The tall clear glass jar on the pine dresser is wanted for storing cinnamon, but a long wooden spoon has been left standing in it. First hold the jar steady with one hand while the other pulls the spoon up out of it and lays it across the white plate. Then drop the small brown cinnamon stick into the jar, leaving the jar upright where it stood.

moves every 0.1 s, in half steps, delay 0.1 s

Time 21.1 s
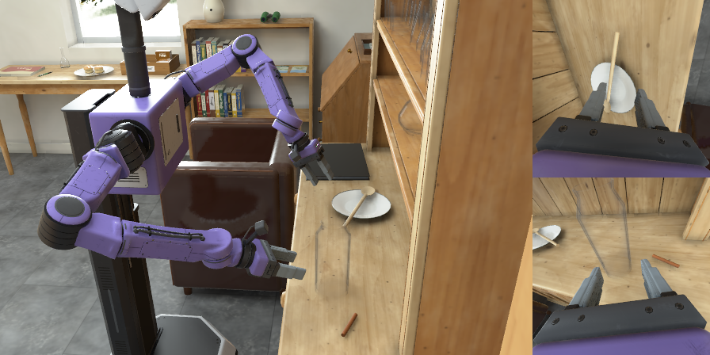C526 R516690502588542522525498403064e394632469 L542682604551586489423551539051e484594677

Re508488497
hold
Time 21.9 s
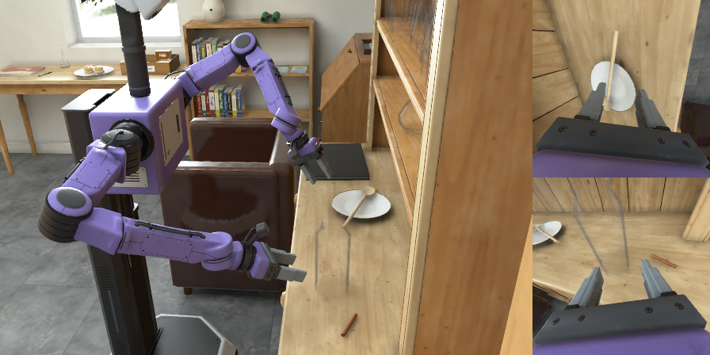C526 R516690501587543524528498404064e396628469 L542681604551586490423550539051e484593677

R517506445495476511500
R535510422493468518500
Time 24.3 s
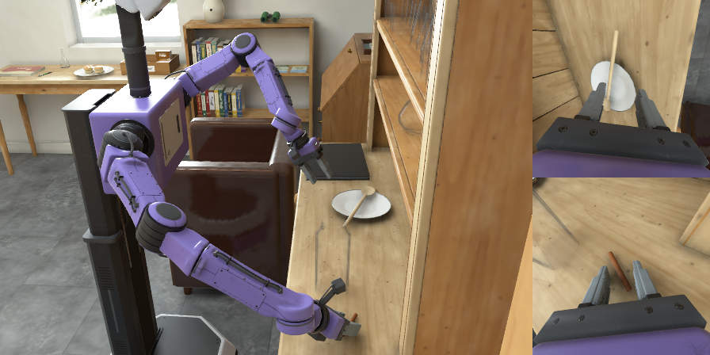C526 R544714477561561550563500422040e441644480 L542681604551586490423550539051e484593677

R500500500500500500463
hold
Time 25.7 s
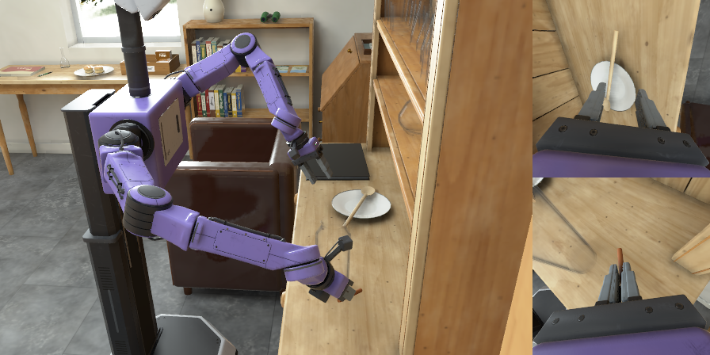C526 R543691481550576542567498426009e436629475 L542681604551586490423550539051e484593677

R490392527466490532500e527442517
R490392527468490534500e537442527
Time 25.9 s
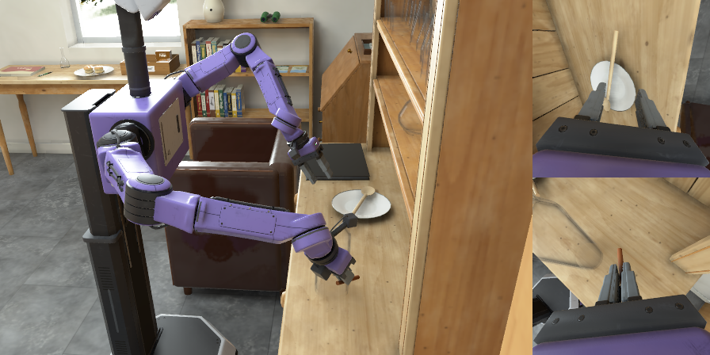C526 R542682483541584536569497428009e437623475 L542681604551586490423550539051e484593677

R488392528468490534500e545440534
R490394530468490534500
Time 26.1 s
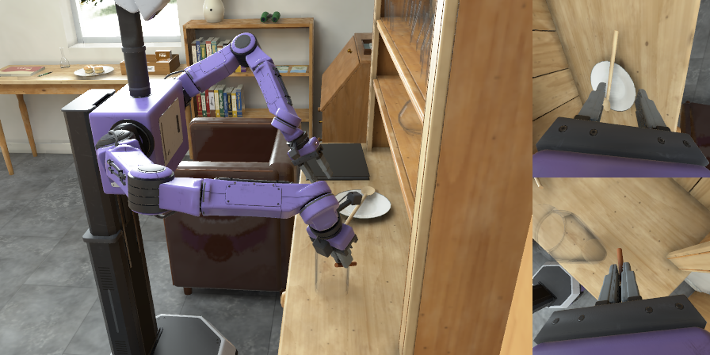C526 R541672486532590528572497430009e440618477 L542681604551586490423550539051e484593677

R488404541466490532500
R488416558468490531500
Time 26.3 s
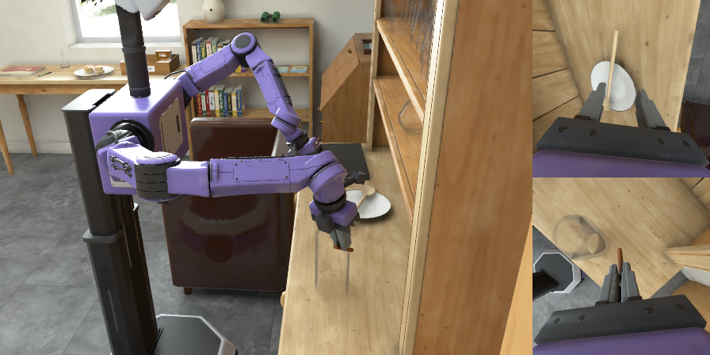C526 R540663488522596520574497433009e444612480 L542681604551586490423550539051e484593677

R486440582470490530500e551422570
R485462598472490530500e546408587
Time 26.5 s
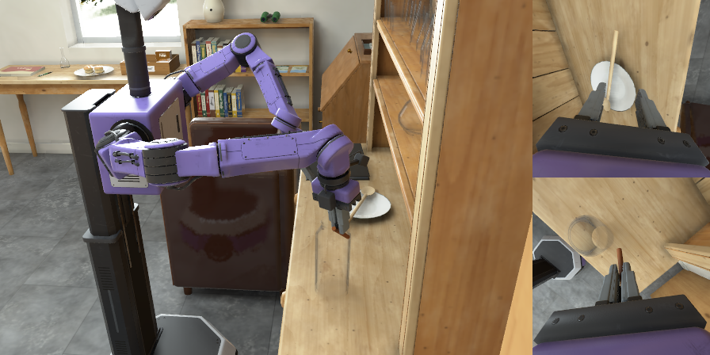C526 R539655493513599511576497435009e448606485 L542681604551586490423550539051e484593677

R487482594476492525500e539412591
R488492575481494519500e528434579
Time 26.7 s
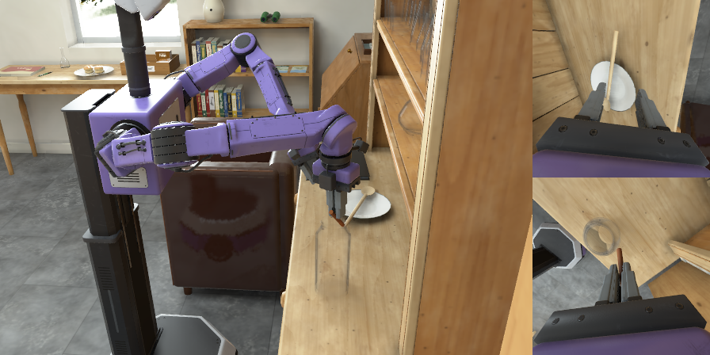C526 R538651501503600502578499438009e452598492 L542681604551586490423550539051e484593677

R492498543490498510500e518464549
R496500518
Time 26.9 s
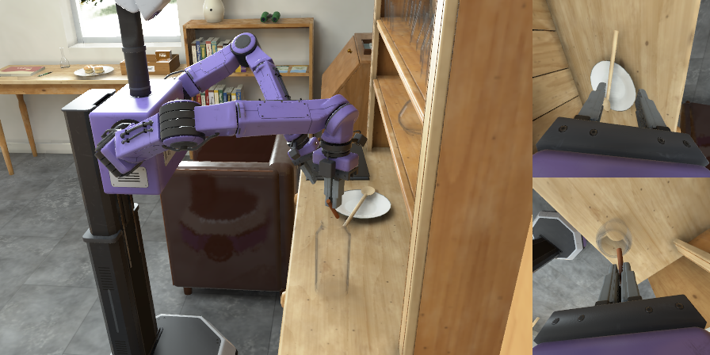C526 R537650509497600495580499440009e455592500 L542681605551586490423550539051e484593677

hold
hold
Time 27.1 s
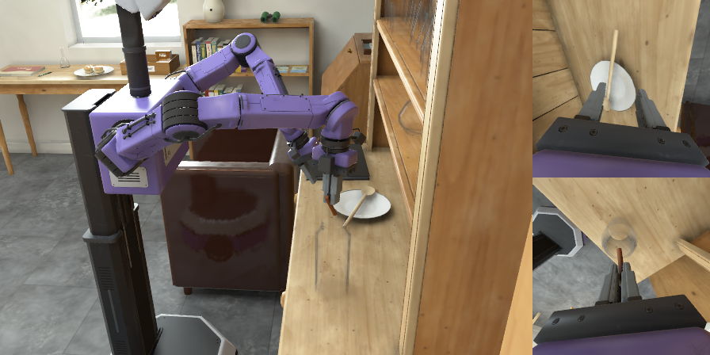C526 R536650511495600493580500440009e456590503 L542681605551586490423550539051e484593677

hold
hold
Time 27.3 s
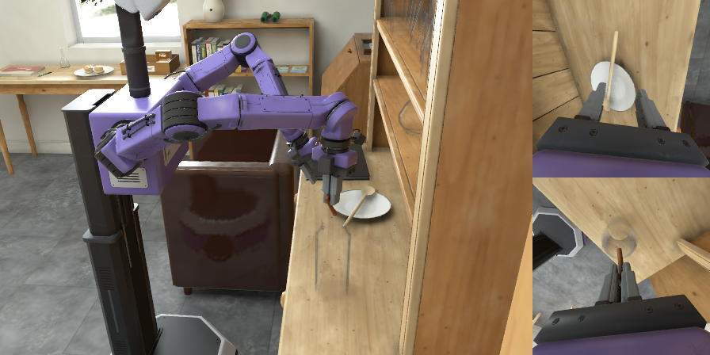C526 R536650511495600493580500440009e456590503 L542681604551586490423550539051e484593677

hold
hold
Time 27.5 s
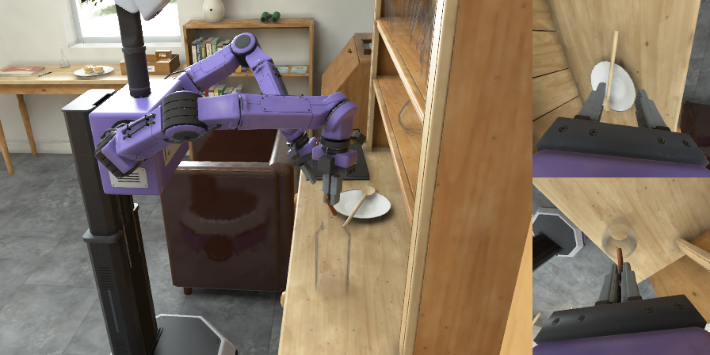C526 R536650511495600493580500440009e456590503 L542681604551586490423550539051e484593677

R501500502
hold
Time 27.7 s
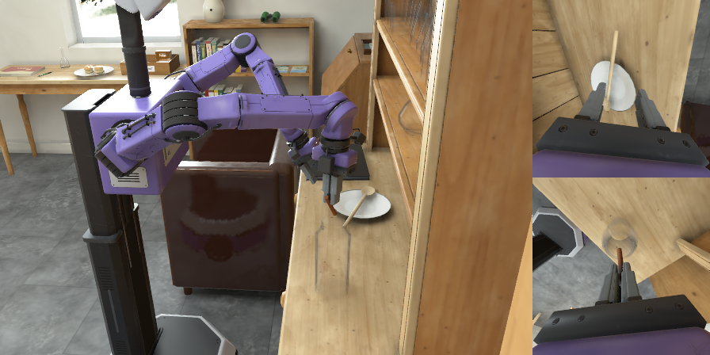C526 R536650511495600493580500440009e456590503 L542681605551586490423550539051e484593677

hold
hold
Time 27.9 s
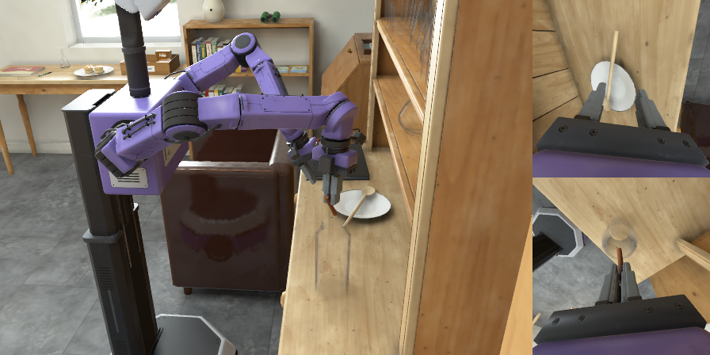C526 R536650512495600493580500440009e456590503 L542681604551586490423550539051e484593677

hold
hold
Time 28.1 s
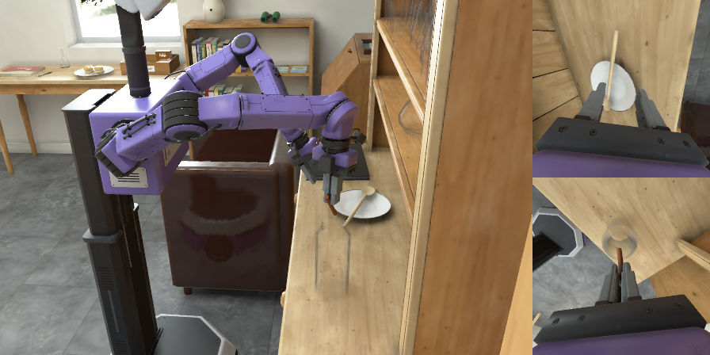C526 R536650512495600493580500440009e456590503 L542681605551586490423550539051e484593677

R501518504e505498506
R504538509e511498515
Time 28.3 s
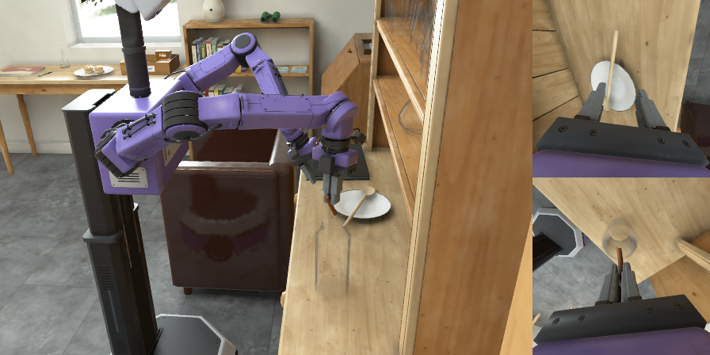C526 R536650512495600493580500440009e456590503 L542681604551586490423550539051e484593677

R508554511e514500519
R509556513e517502520
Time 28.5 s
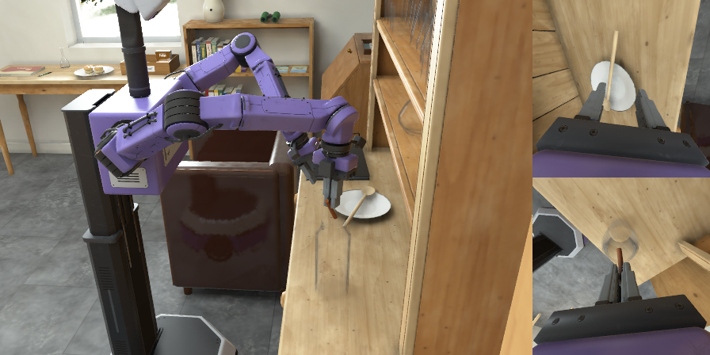C526 R537654513495600493580500440009e457589504 L542681604551586490423550539051e484593677

R507548510e516504515
R505536506500500500519e511502515
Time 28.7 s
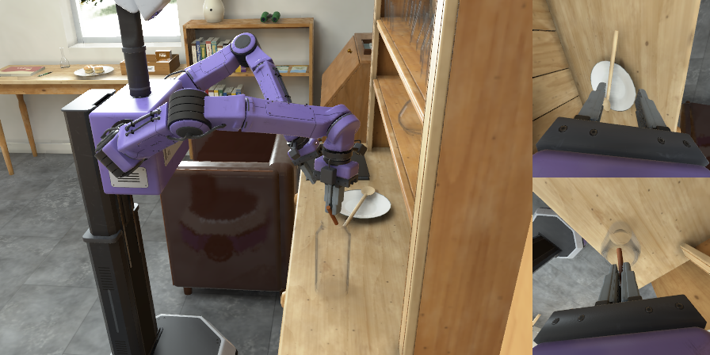C526 R538659514495600493580500440009e458590506 L542681605551586490423550539051e484593677

R502520503
hold
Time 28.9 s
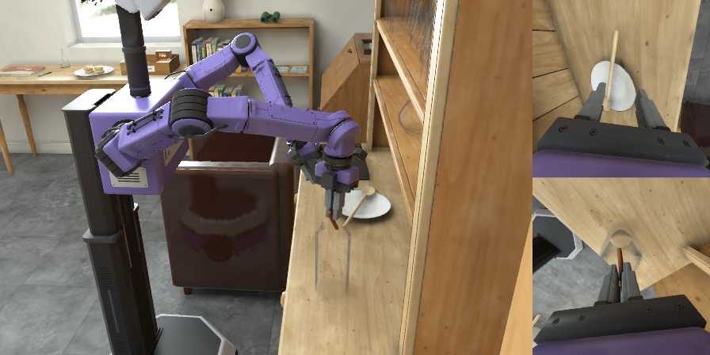C526 R538662514495600493580500440025e459590507 L542681604551586490423550539051e484593677

hold
hold
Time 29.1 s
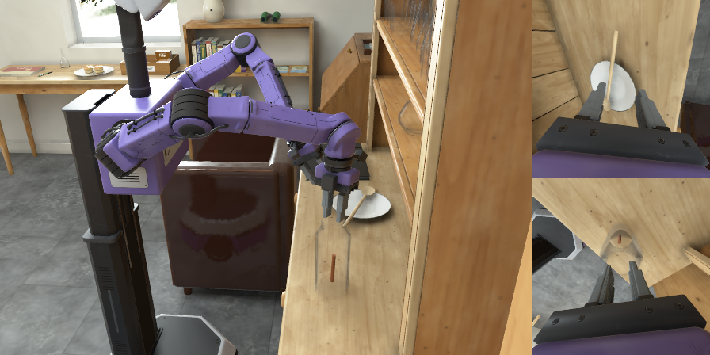C526 R538663514495600493580500440028e460590508 L542681604551586490423550539051e484593677

hold
hold
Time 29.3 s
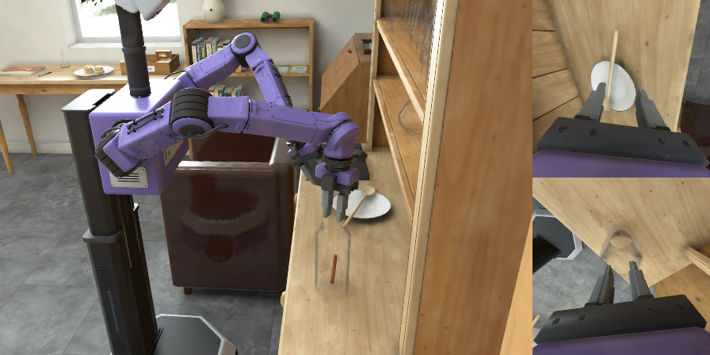C526 R538663514495600493580500440028e460590508 L542681604551586490423550539051e484593677

hold
R499498498
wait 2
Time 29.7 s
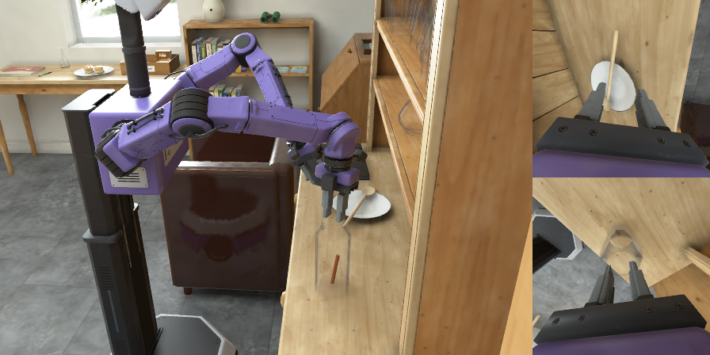C526 R538663514495600493580500440028e460590508 L542681604551586490423550539051e484593677

R499500498
hold
hold
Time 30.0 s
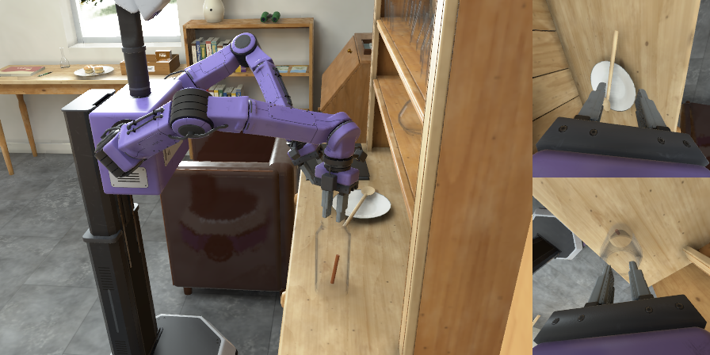C526 R538663514495600493580500440028e460590508 L542681604551586490423550539051e484593677

R497478500
R492456499503500498506e481468509
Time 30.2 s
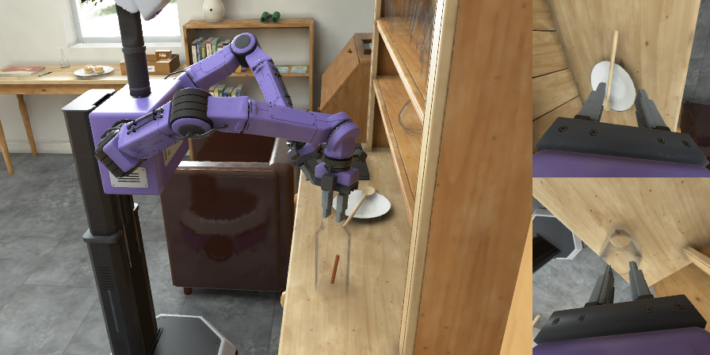C526 R538663514495600493580500440028e460590508 L542681604551586490423550539051e484593677

R469440495511500492500e449444490
R443442492521500485511e415432468
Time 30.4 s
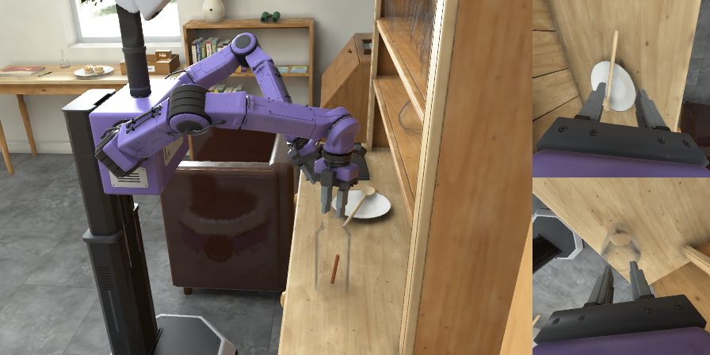C526 R537658514496600494580500440034e458588508 L542681604551586490423550539051e484593677

R422452488527500480500e388434448
R412464485531500478506e375454433
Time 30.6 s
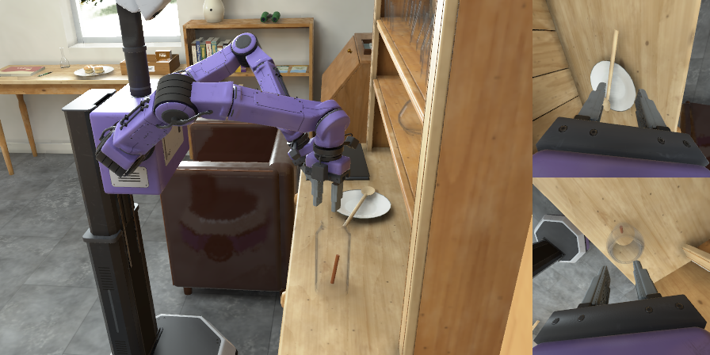C526 R532653513501600501580500440040e452582506 L542682605550586489423550539051e484593677

R412472485532500476500e369482422
R416476487531500478504
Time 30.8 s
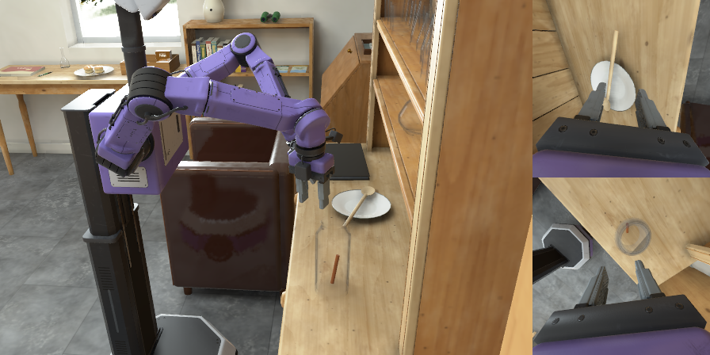C526 R524650511509599511580499440046e441576500 L541681604551586490423550539051e484593677

R431480491526500481500
R446484494522498486500
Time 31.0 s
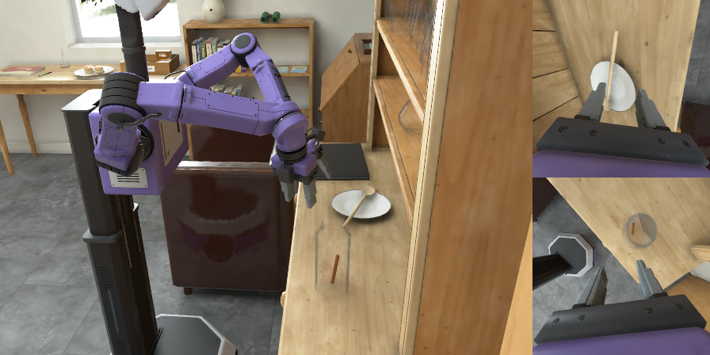C526 R516648510516597520580499439050e429576493 L542681604551586490423550539051e484593677

R469492498
R484498499506500498500
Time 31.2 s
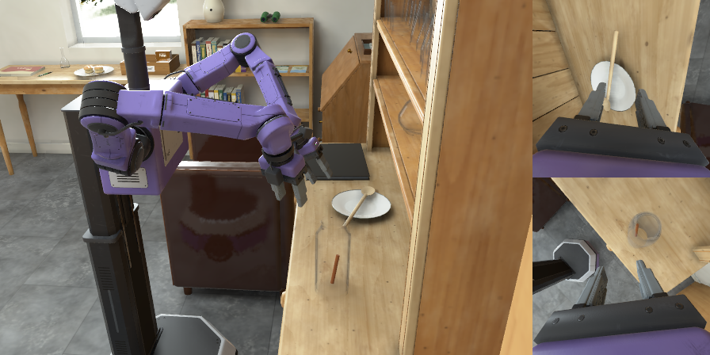C526 R512646509520594526580499440050e420578488 L541681604551586490423550539051e484593677

R497500500
hold
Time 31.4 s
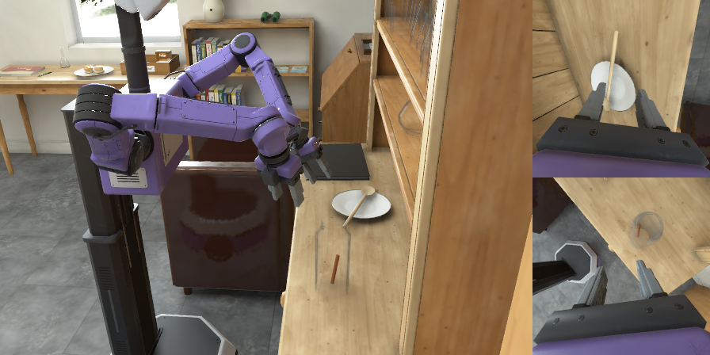C526 R511646509521594528580500440050e417580486 L542681604551586490423550539051e484593677

hold
hold
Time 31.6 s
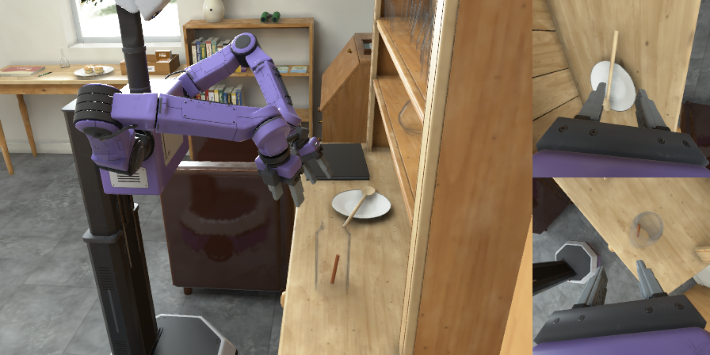C526 R511646509521594527580500440050e417580486 L542681605551586490423550539051e484593677

hold
hold
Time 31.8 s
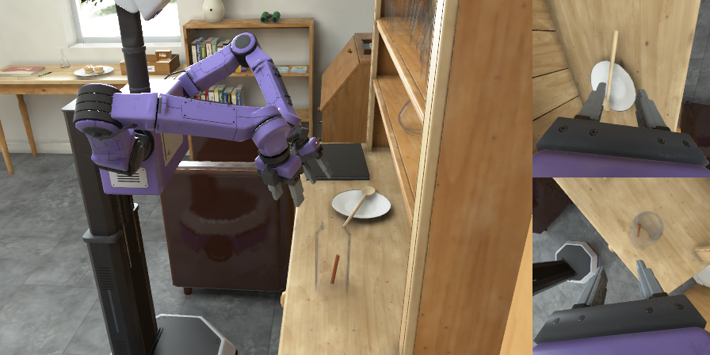C526 R511646509521594527580500440050e417580486 L542681604551586490423550539051e484593677

hold
hold
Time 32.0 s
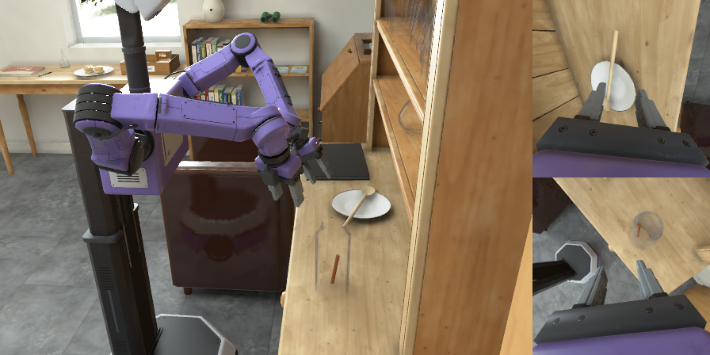C526 R511646509521594527580500440050e417579486 L542681604551586490423550539051e484593677

hold
hold
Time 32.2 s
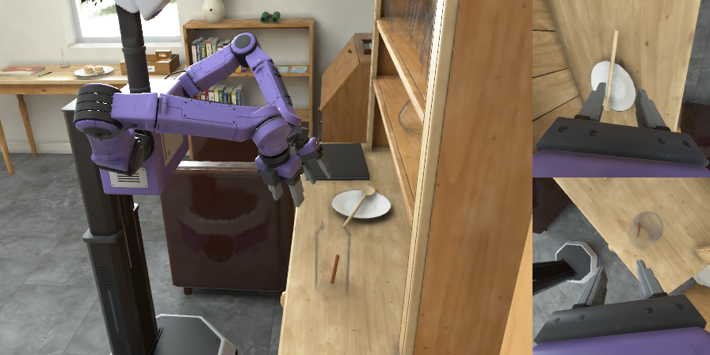C526 R511646509521594527580500440050e417579486 L542681604551586490423550539051e484593677

hold
hold
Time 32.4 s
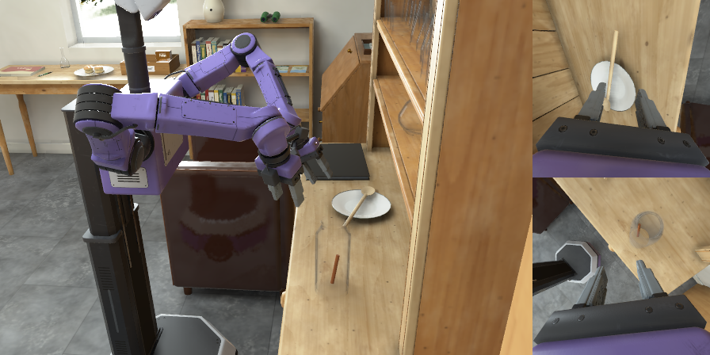C526 R511646509521594527580500440050e417579486 L542681604551586490423550539051e484593677

done
